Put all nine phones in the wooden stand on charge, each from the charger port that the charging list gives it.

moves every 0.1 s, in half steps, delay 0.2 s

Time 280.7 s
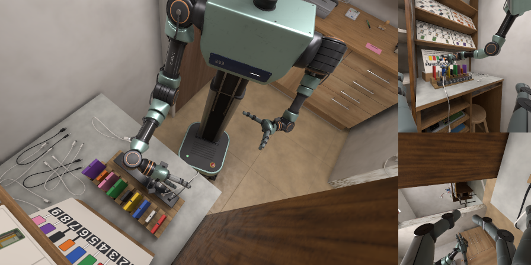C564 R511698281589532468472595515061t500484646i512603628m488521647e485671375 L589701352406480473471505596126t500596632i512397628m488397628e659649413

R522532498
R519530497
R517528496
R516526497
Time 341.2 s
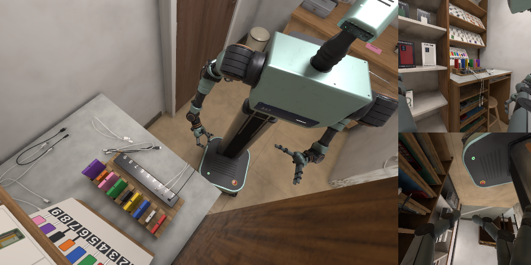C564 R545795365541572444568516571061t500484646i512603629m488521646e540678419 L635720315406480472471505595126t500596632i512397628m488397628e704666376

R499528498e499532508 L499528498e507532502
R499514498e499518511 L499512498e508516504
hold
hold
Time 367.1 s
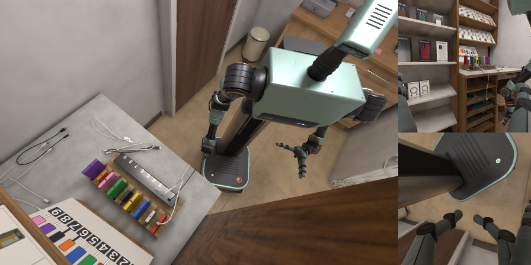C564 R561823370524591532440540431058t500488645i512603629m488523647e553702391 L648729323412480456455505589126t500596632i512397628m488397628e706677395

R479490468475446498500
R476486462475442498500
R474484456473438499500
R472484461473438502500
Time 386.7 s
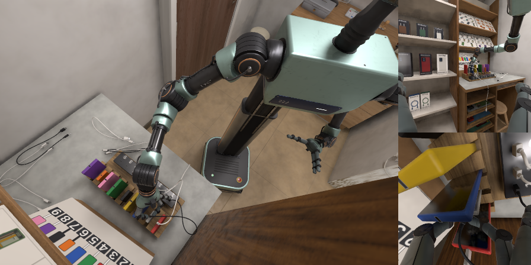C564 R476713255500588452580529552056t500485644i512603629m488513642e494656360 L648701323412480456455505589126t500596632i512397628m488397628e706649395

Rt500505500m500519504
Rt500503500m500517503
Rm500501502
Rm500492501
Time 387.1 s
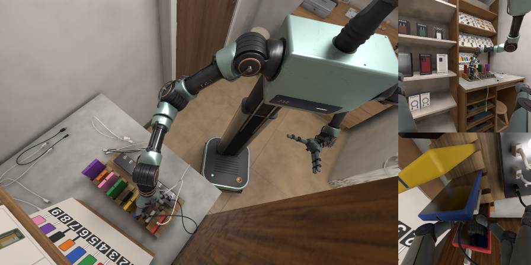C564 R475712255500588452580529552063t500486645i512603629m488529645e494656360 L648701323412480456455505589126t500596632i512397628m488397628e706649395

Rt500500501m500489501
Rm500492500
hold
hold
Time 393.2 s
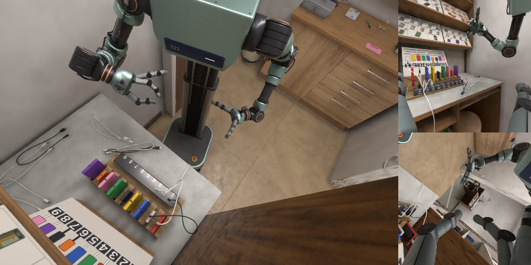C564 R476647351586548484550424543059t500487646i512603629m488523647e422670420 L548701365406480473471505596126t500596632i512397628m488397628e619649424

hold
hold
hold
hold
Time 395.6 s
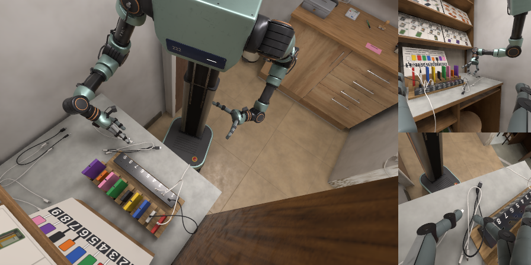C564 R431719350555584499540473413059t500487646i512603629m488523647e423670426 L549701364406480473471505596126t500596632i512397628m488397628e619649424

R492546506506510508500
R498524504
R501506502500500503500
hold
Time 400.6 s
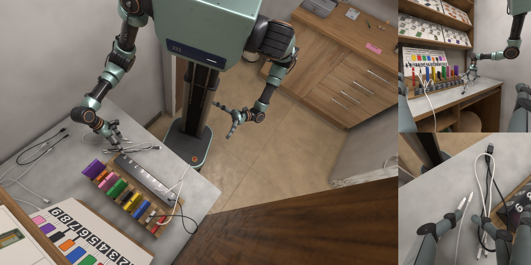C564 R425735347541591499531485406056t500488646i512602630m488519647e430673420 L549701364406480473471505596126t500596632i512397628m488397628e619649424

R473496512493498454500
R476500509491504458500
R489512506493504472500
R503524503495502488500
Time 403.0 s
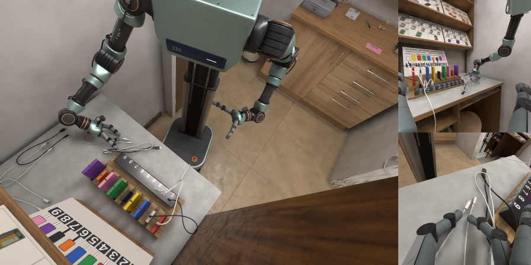C564 R421739351574567496524468409052t500488646i512602629m488512647e420668413 L549701364406480473471505596126t500596632i512397628m488397628e619649424

R510512497
R515506496
R517502496
R520500496
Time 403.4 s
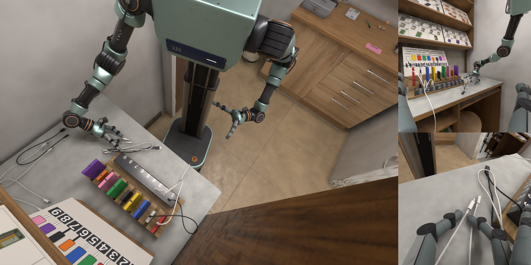C564 R423743351575567496524468408052t500488646i512603629m488512647e422669411 L549701364406480473471505596126t500596632i512397628m488397628e619649424

R522500495
R519500495t500500499
R515498496m500501500
R510498500t500501499
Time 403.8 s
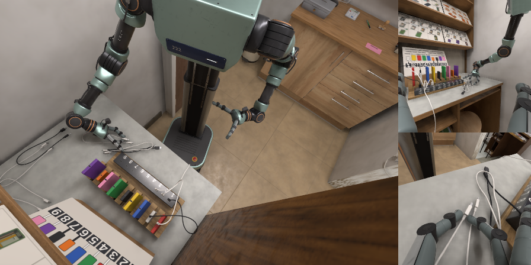C564 R426743350574567496524468408051t500488645i512603629m488511647e424670411 L549701364406480473471505596126t500596632i512397628m488397628e619649424

Rt500500501
R500498500t500499501
hold
Rm500491496
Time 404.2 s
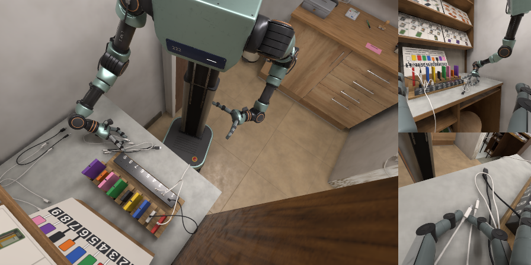C564 R429743349574567496524468408051t500489644i512603629m488512647e425671412 L549701364406480473471505596126t500596632i512397628m488397628e619649424

hold
hold
Rt500501500m500491497
Rt500503499m500488495
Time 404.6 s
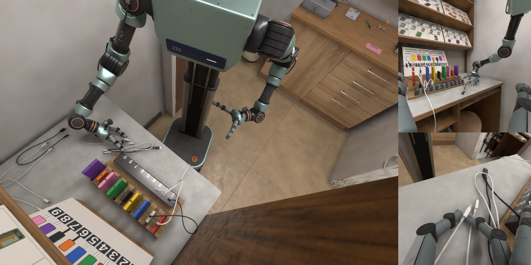C564 R428743349574567496524468408050t500487645i512603629m488507644e425671412 L549701364406480473471505596126t500596632i512397628m488397628e619649424

Rt500505498m500486494
Rt500507496m500485493
Rt500510494m500484491
Rt500512493
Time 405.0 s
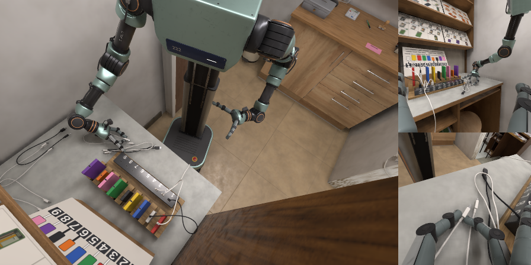C564 R428743349574567496524468408049t500487646i512603629m488504644e425671412 L549701364406480473471505596126t500596632i512397628m488397628e619649424

hold
hold
Rt500501501m500498498
Rt500504501m500496497
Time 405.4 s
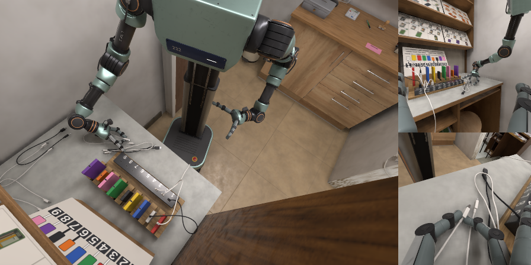C564 R428743349574567496524468408048t500488644i512603629m488504644e425671412 L549701364406480473471505596126t500596632i512397628m488397628e619649424

Rt500507500m500495496
R500500500t500511497m500492496
Rt500513494m500489495
Rt500510494m500485493
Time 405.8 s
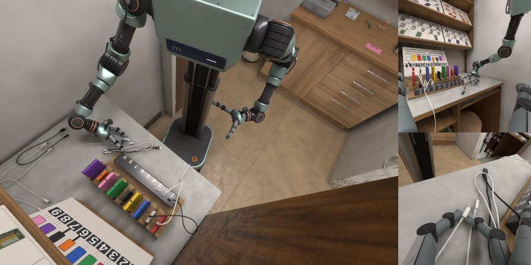C564 R428743349574567496524468408049t500488646i512603629m488506644e425671412 L549701364406480473471505596126t500596632i512397628m488397628e619649424

R501500502
Rt500497500m500494498
Rt500497500m500486492
Rt500498498m500485491
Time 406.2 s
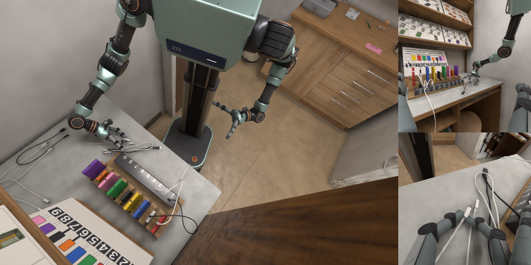C564 R428743349574567496524468408047t500490644i512603629m488507644e425671412 L549701364406480473471505596126t500596632i512397628m488397628e619649424

Rt500503496
Rt500509495
Rt500515494m500488493
Rt500520492m500488492
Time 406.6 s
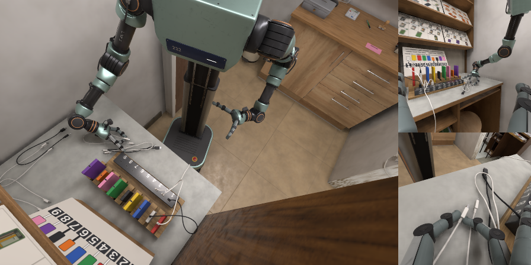C564 R428743349574567496524468408050t500485644i512603629m488502642e425671412 L549701364406480473471505596126t500596632i512397628m488397628e619649424

Rt500519493m500487492
hold
hold
hold
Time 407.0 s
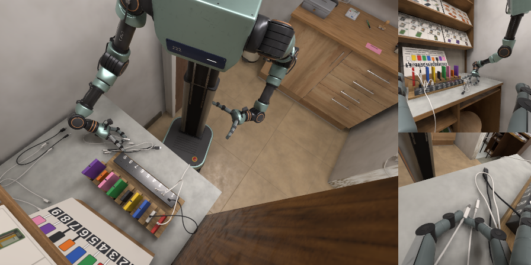C564 R428743350574567496524468408047t500490643i512603629m488506643e425671412 L549701364406480473471505596126t500596632i512397628m488397628e619649424

hold
hold
R500474497502504499500
R502444493503508495500
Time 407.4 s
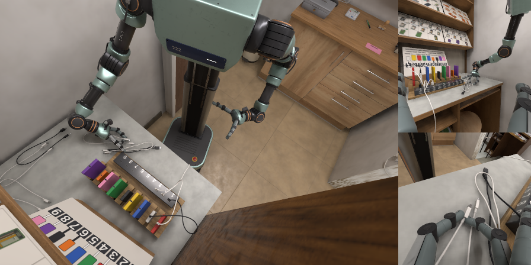C564 R428743349574567496524468408046t500491643i512603629m488507643e425671412 L549701364406480473471505596126t500596632i512397628m488397628e619649424

R509416492508514485500
R522398492516520476500
R532390494526524468500
R537382498532524460500
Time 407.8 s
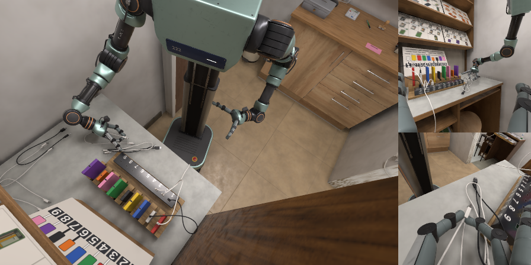C564 R429732348577563494517470406046t500491643i512603629m488507643e423670416 L549701364406480473471505596126t500596632i512397628m488397628e619649424

R537380501537522457500
R535384502538518455500
R531382503543512454500
R526382507545506454500
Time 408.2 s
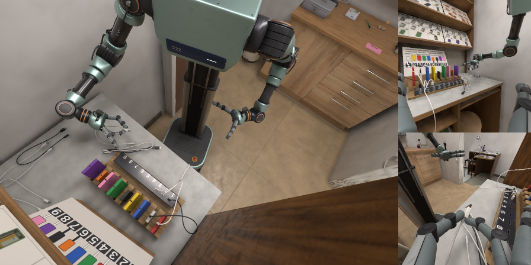C564 R438704347591540491493494400046t500491643i512603629m488507643e419668422 L549701364406480473471505596126t500596632i512397628m488397628e619649424

R523378509547502456500
R517380512546496459500
R513380513547490463500
R513380513548486468500
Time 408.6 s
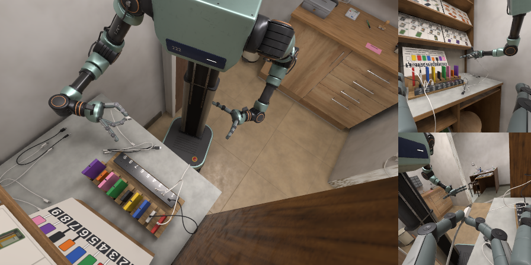C564 R443681348599515495491526404046t500492643i512603629m488507643e416666424 L549701364406480473471505596126t500596632i512397628m488397628e619649424

R514376514548482473500
R516374516546476480500
R520376517544474487500
R527378519545472494500
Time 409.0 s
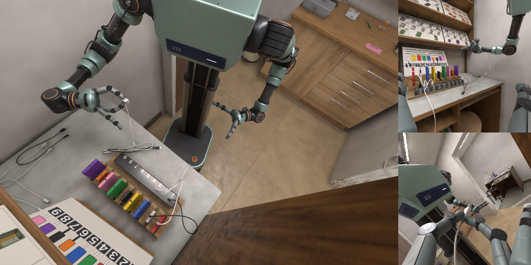C564 R446651352599490507512561422046t500492643i512603629m488507643e413664423 L549701364406480473471505596126t500596632i512397628m488397628e619649424

R536382522545474504500
R550388523546476514500
R573402522548484523500
R592426520547494528500
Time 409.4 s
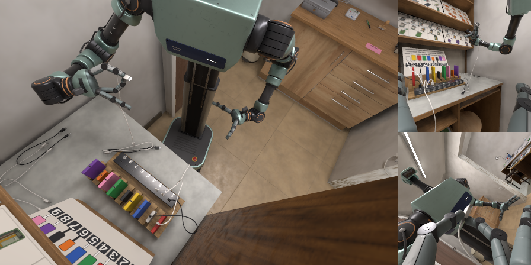C564 R453625356596485522524583450046t500492643i512603629m488507643e411662417 L549701364406480473471505596126t500596632i512397628m488397628e619649424

R605458520545502525500
R605490517540508516500
R580506514528506505500
R551510512517502499500
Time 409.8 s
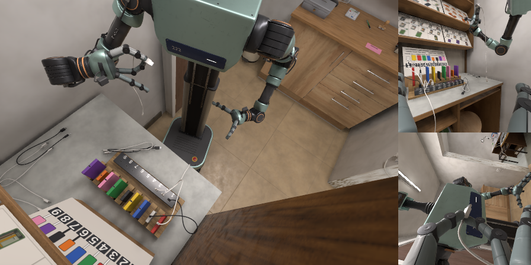C564 R473613361597495523509598482046t500492643i512603629m488507643e415665409 L549701364406480473471505596126t500596632i512397628m488397628e619649424

R524508506509502498500
hold
hold
R498500501
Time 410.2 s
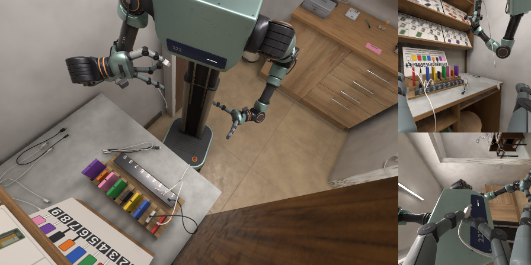C564 R483614362598493520509599493046t500492643i512603629m488507643e429672408 L549701364406480473471505596126t500596632i512397628m488397628e619649424

hold
hold
B500503500
B498514501
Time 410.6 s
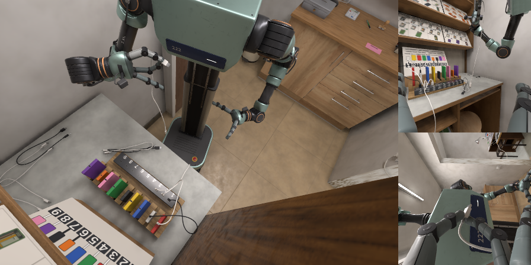C564 R483614362598493520508599493046t500492643i512603629m488507643e429672409 L549701364406480473471505596126t500596632i512397628m488397628e619649424

B495530501
B493543501
B492551502
B492552503
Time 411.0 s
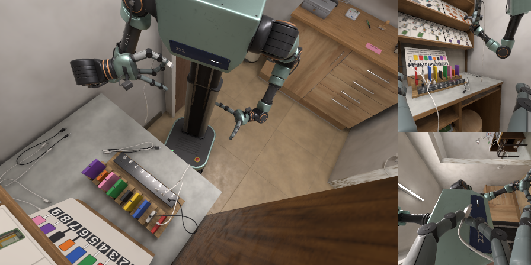C564 R488615361598492520509599493046t500492643i512603629m488507643e435672407 L555701363406481472471505596126t500596632i512397628m488397628e625649424

B493547502
B495534501
B497520501
hold
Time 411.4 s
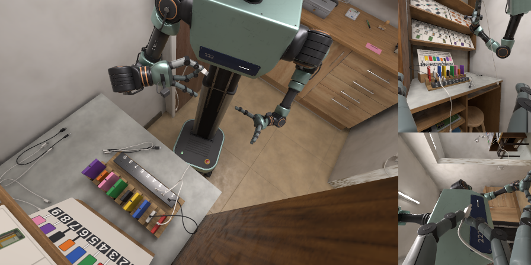C564 R516614356598494521508599493046t500492643i512603629m488507643e457672403 L581701359406479472470504595126t500596632i512397628m488397628e647649420

hold
hold
hold
hold
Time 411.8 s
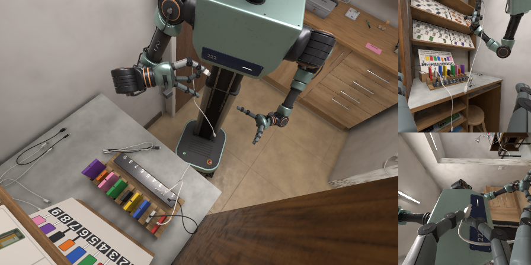C564 R516615357598493521509599493046t500492643i512603629m488507643e461672403 L582701359406480472470505595126t500596632i512397628m488397628e651649420

hold
hold
hold
hold
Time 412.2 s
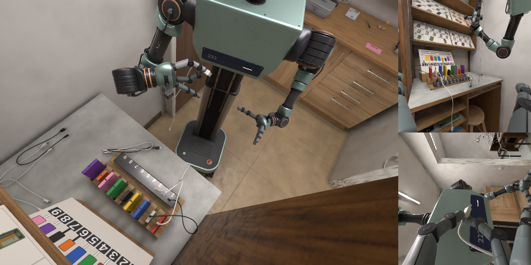C564 R516614356598493521508599493046t500492643i512603629m488507643e462672402 L582701359406480472470505595126t500596632i512397628m488397628e652649420

hold
hold
hold
hold
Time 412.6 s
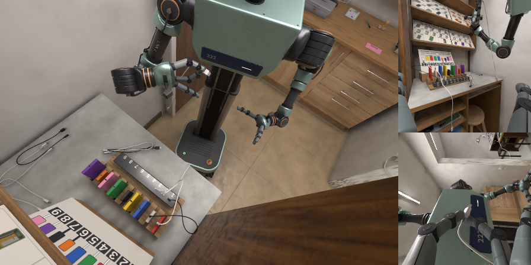C564 R516614356598493521509599493046t500492643i512603629m488507643e462672402 L582701359406480472470505595126t500596632i512397628m488397628e652649420

hold
R497522497505504503500
R498546491512510508500
R497572487516518513500
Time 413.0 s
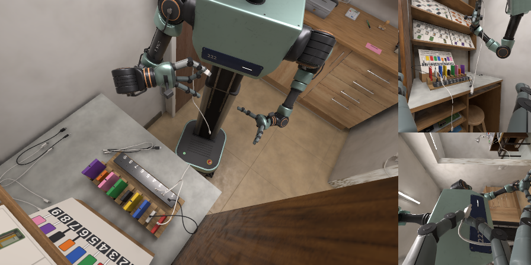C564 R516615356598493521508599493046t500492643i512603629m488507643e462672402 L582701359406480472470505595126t500596632i512397628m488397628e652649420

R496592483520524517500
R491604476524528519500
R485604473522530521500
R483604467518532522500
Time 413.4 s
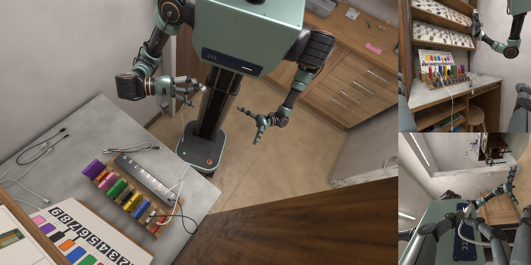C564 R515633352600502506498600507046t500492643i512603629m488507643e460672415 L582701359406480472470505595126t500596632i512397628m488397628e652649420

R478604461516532523500
R472602461514530523500
R469598463511528522500
R468602467512524524500
